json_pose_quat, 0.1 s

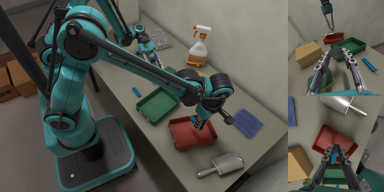R 515 -379 879, 0 1 -100, -99 -13 0, 17. L 498 -3 870, -1 -96 -26, -100 1 0, 40. Camera 160 -622 1583, 23 54 -81, 92 -40 -1
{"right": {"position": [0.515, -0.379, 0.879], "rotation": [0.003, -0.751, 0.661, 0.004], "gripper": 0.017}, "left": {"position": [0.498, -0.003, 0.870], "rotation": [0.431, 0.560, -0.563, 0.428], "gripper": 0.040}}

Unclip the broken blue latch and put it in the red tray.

{"right": {"position": [0.515, -0.379, 0.828], "gripper": 0.000}, "left": {"rotation": [0.432, 0.559, -0.564, 0.428], "gripper": 0.030}}
